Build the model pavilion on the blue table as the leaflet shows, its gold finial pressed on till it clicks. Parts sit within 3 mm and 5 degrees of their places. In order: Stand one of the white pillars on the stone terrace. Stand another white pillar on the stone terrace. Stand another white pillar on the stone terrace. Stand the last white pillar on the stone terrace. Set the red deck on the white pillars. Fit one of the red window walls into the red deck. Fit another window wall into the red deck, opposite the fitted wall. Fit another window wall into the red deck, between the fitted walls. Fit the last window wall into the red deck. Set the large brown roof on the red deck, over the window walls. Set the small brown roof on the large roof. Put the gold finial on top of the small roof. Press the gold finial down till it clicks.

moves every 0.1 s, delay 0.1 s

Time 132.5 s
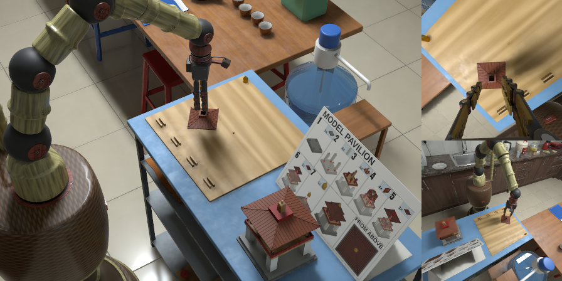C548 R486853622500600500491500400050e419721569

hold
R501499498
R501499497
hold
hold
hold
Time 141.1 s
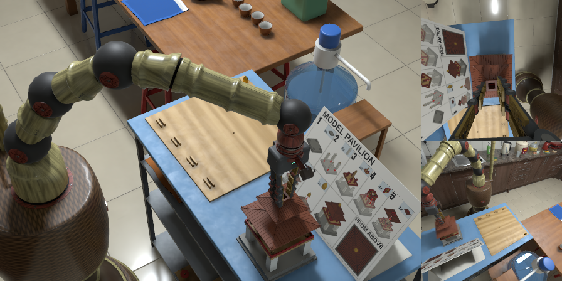C548 R543813491500600500413500451027e441724513

R498511501
R498508501
R499506500
R498503500
R498502500
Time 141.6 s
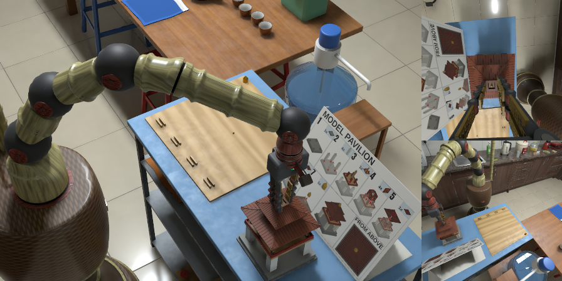C548 R543820491500600500413500451027e442725513

hold
hold
R499498501500500500515
hold
hold
hold
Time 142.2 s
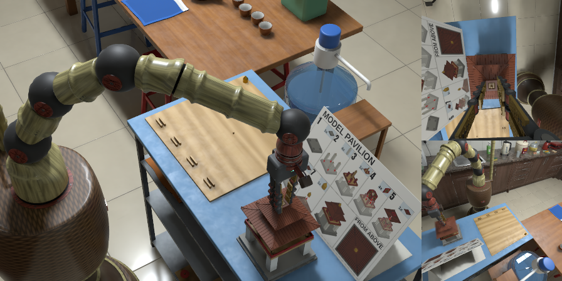C548 R543820491499600501413500451027e442726513

hold
hold
hold
hold
R498488500
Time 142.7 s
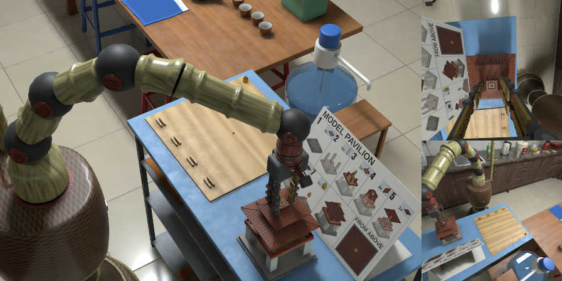C548 R543820491499600501413500451042e442726513

R498479501
R498474505
R497478512500499500500
R496481527500498500500
R495484542500497500500
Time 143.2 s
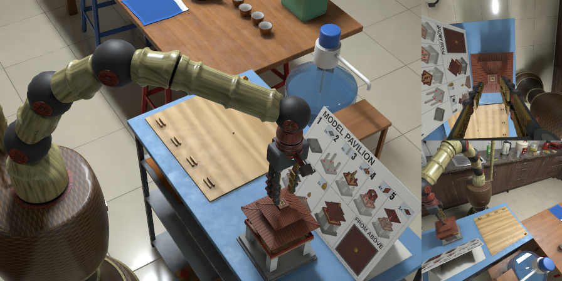C548 R542811494500600501413500450042e440723514

R494486553500496500500
R493489557500495500497
R493492557500495500500
R494494557501494500497
R494495557501494500500
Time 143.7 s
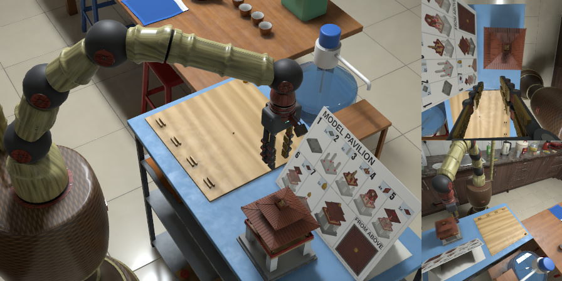C548 R539806521500600500417500444042e436718525

R493497558501494500497
R493498558501494500500
R493498558501494500500
R493499557500493500500
R493500557500493500500
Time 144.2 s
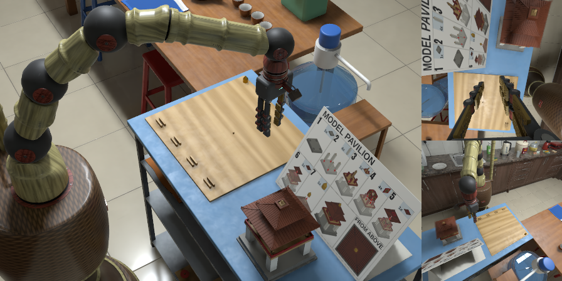C548 R537806550500600500424500435039e434717536

R494502558501493500500
R494502558501493500500
R494504557501493500500
R493504557501493500500
R493506556501493500500
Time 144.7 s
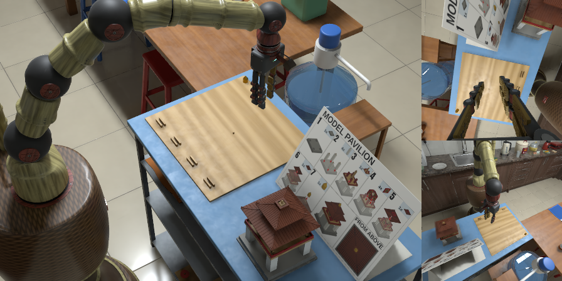C548 R534808580499600500433499426039e434719548

R494506556501493500500
R494508556501493500500
R494509556501493500500
R494510556501493499500
R494511555501493499500
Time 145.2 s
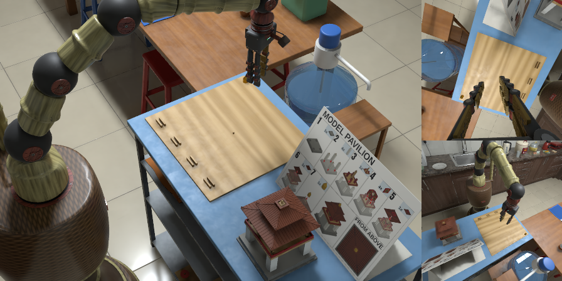C548 R531813609499600500442499418039e437725562

R494513554501493500500
R494515553501493500500
R495517553501493500500
R495519552501494499500
R494522551501494500500
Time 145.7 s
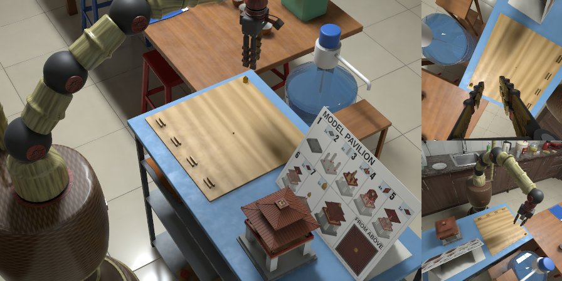C548 R528821638499600500453500412039e441735577

R494525549501494500500
R495529547501494500500
R495533543501495499500
R495538538501495499500
R496542531501496499500
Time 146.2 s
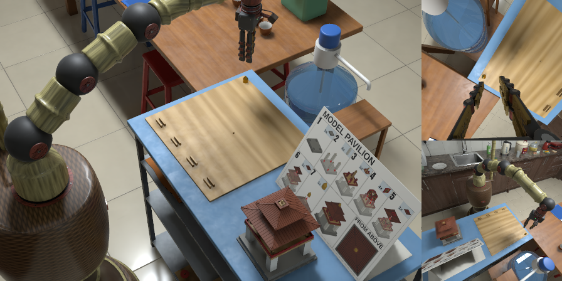C548 R525836663500600500462499408039e445754593

R497542520501496500500
R498537511
R499528503501498500500
R499519500
R499509498
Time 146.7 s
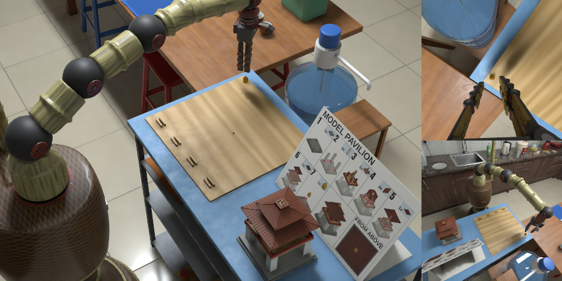C548 R524855671499600500467499406039e447769600

R499502498501500499500
hold
hold
hold
hold
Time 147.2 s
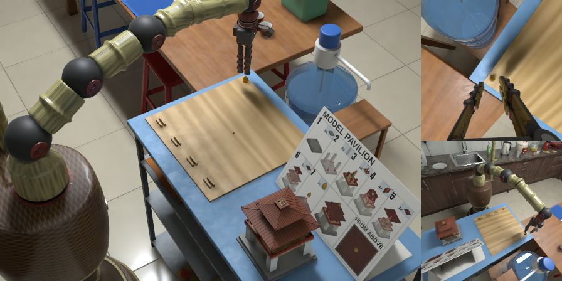C548 R524857671500600500467500406039e447769600

R499498497
R499498495
hold
hold
hold
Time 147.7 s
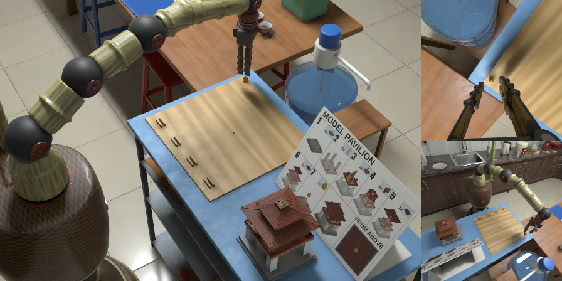C548 R524857670500600500467500406039e447769600

R499505499
R499513499
R498520498
R498521498
R499519498
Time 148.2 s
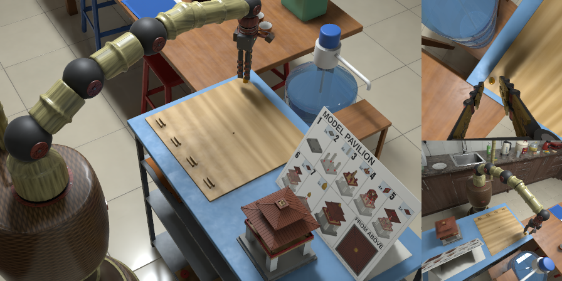C548 R524864671500600500467500406039e448771600

R499516498
R499511498
R498507498500500500471
R499503498
R499501498
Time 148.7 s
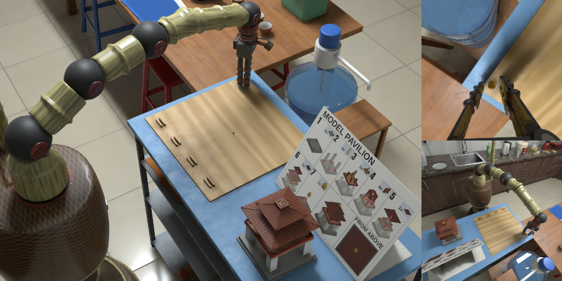C548 R524871671500600500467500406039e448775601

hold
hold
hold
hold
hold
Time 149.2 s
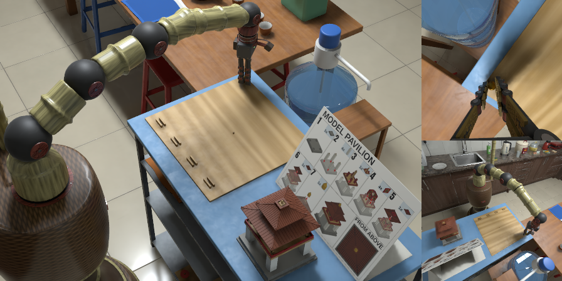C548 R525872670500600500467500406018e449776601

R498488498
R498476497500500500492
R500463490501501500500
R500459479
R502459465500502500500
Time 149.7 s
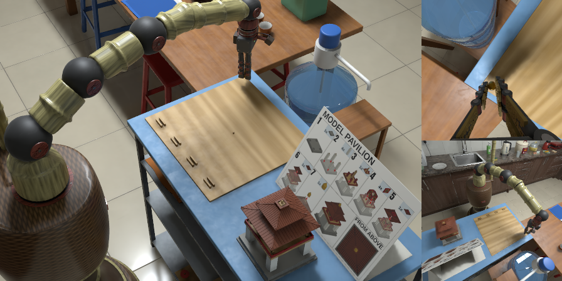C548 R525862668500600501466501406017e448770600

R503462456
R504467450499503500500
R504470448
R504473446500503501500
R504474445500503501500
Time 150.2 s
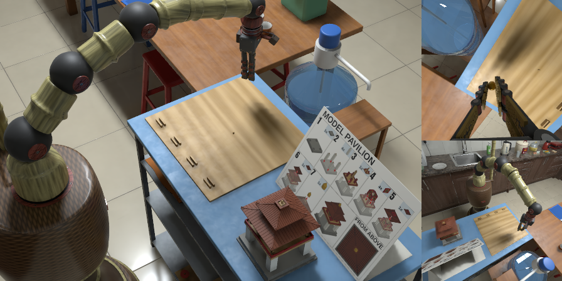C548 R527845646500600501463501407017e445748586

R504476445499503501500
R505477445499503500500
R504480445499503500500
R504480444499503500500
R504480443499503500500
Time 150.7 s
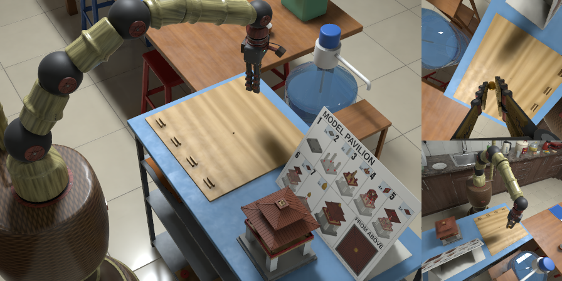C548 R530834618500600501458501409017e441734570

R505481443499503500500
R505483443499504500500
R505483443499504500500
R504483443500504501500
R504484443500503501500
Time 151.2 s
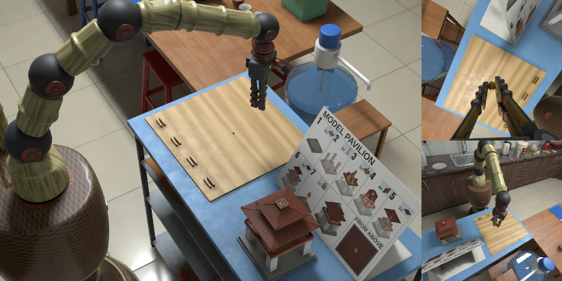C548 R533826590500600501452501412017e438725556

R504484443499503500500
R504485443499503500500
R504485444499503500500
R504486444499504500500
R504487443499504500500
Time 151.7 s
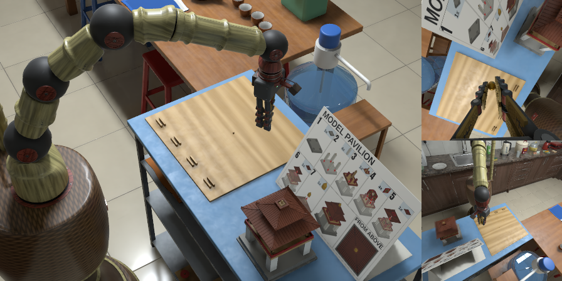C548 R536819561500600501447501415017e436720543

R504487443499503500500
R504487443499503500500
R504488444499503500500
R504488444499503500500
R504489444499503499500
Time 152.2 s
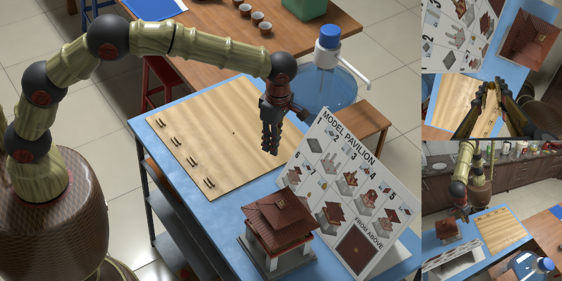C548 R539813532500600501443500418017e436719531

R504490444500503499500
R503491444500502500500
R503492446499502500500
R503494449499502500500
R503497457499502500500
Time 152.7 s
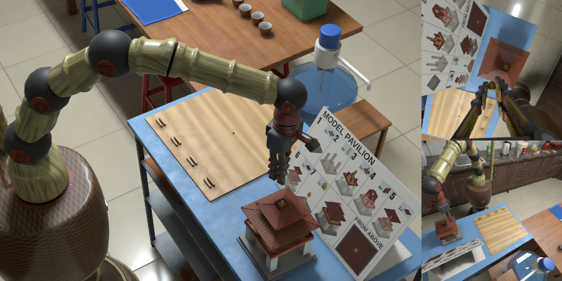C548 R541810503500600501439501421017e438721519

R502499466
R500506480
R499508491
R498507499
hold
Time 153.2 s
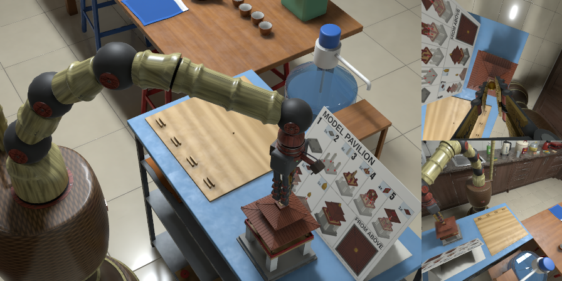C548 R543812490500600500438500422017e441724513

hold
hold
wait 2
R498498502
R498497503
hold
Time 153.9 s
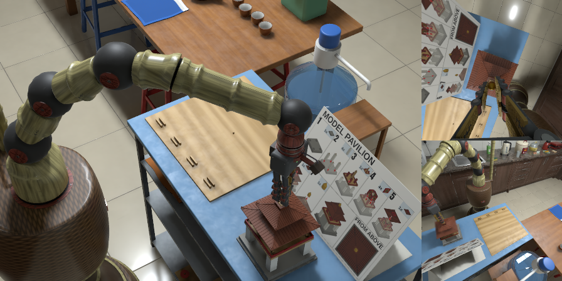C548 R543812491500600500438500422017e441724513

hold
hold
R499500500
R499502500500501499500
R498503501
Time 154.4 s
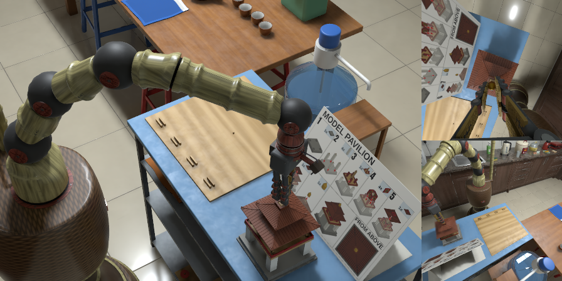C548 R543813491500600500438500422017e441724513

R498502501500500499500
R498502501
R498502500
R498502500
R499502500
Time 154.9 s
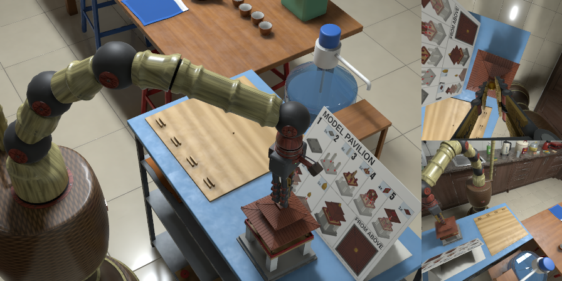C548 R543815491501600500438501422017e441724513

R499503501
R498505501
R498505501
R498503500
hold
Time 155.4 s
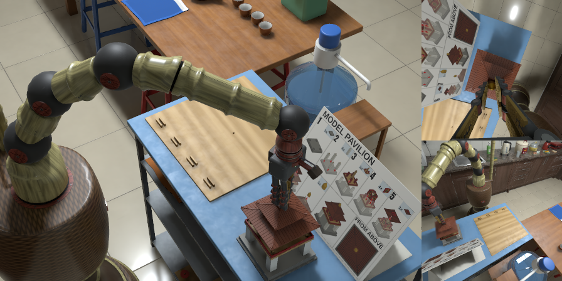C548 R543818491501600500438501422017e441725513

hold
hold
R499498501500500500513
R499497501
hold
hold
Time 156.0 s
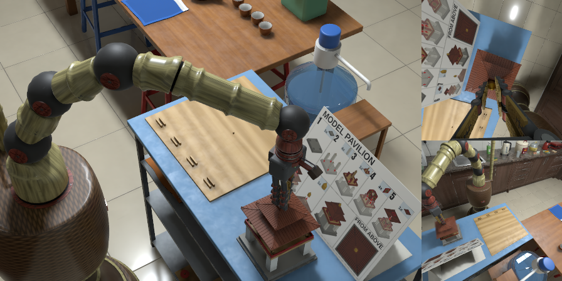C548 R543818491501600500438501422017e441725513

hold
hold
hold
hold
R498494500
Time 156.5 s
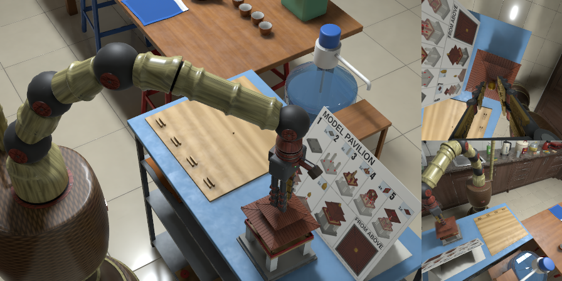C548 R543818491501600500438501422030e441725513

R498489500
R498484500
R498483500500500500470
R497484499
R496487498
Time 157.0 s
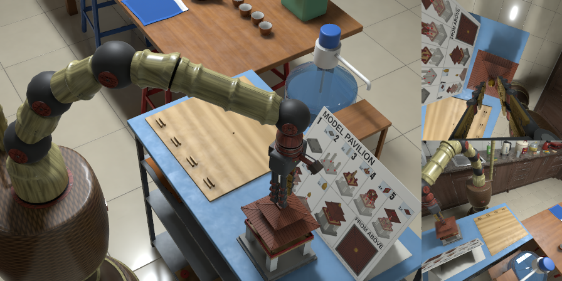C548 R543812491501600500438501422030e440724513

R496492498
R497496498
hold
hold
R498498501
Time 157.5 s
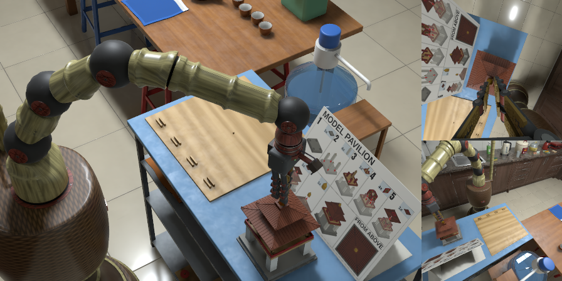C548 R542810490501600500438501422008e439723513

hold
hold
hold
R498501500
R498504501
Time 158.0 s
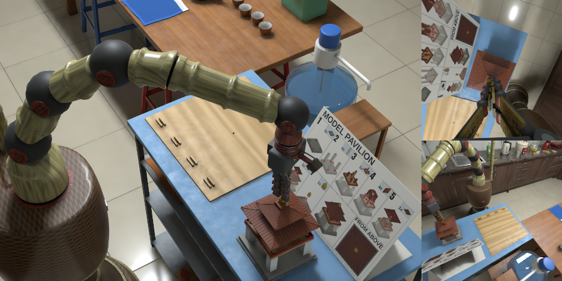C548 R542810490501600500438501422000e439723513

R498505501
R498505501
R498505501
R498506501
R498509500
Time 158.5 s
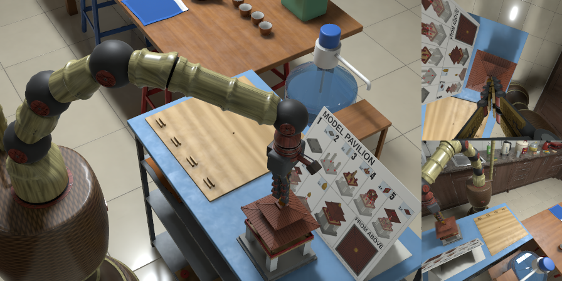C548 R542812490501600500438501422000e439723513

R498512500
R498514501
R498516501
hold
hold
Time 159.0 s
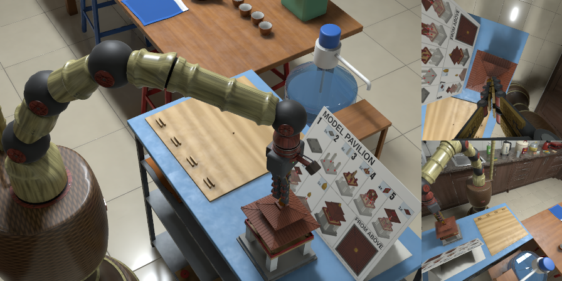C548 R542813490502600500438502422000e440723513

R498506501
R497494500500500502540
R497479500500500501540
R496464501499500500540
R488456503499500499540
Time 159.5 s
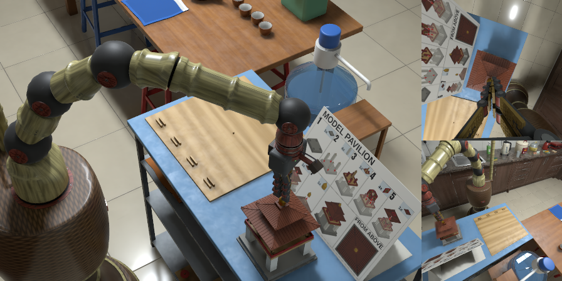C548 R542809490500600501438501422000e440723513

R479459504500500500540
R472464505500500500540
R470469506500500500540
R472476507500500500540
R478483505500500501540
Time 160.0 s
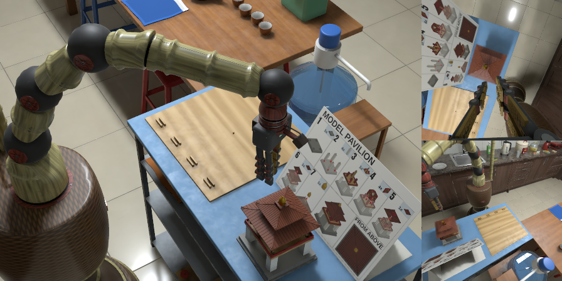C548 R531790492502600500438501422027e428714515

R487491503500500501540
R495496501500500501539
hold
hold
hold
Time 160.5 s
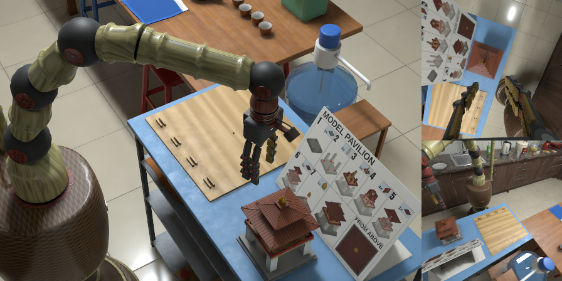C548 R527788493501600500438500422072e423710517

hold
hold
hold
hold
hold
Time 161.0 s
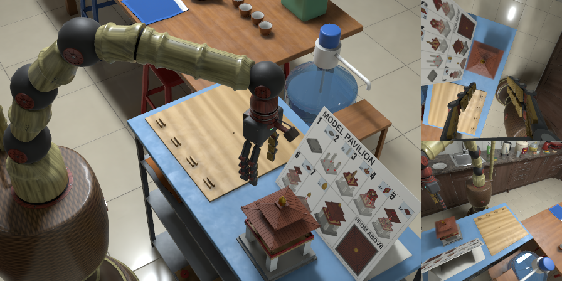C548 R527787493501600500438500422080e423710517

hold
hold
hold
hold
hold
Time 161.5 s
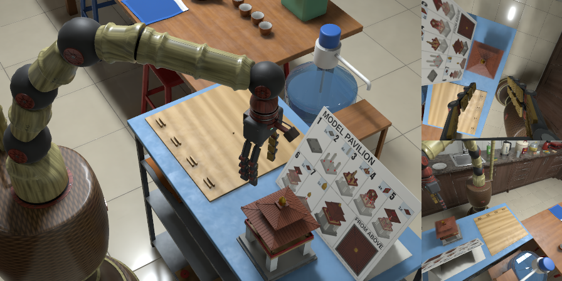C548 R527787493501600500438500422080e423710517

done
